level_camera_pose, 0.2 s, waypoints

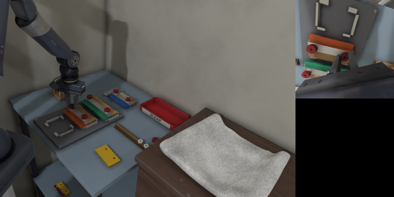R -273 595 833, 0 100 0, -98 0 22, 25. Camera 652, 6 53 84, 99 -10 0
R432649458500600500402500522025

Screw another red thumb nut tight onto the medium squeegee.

R432649458500600500402500522035
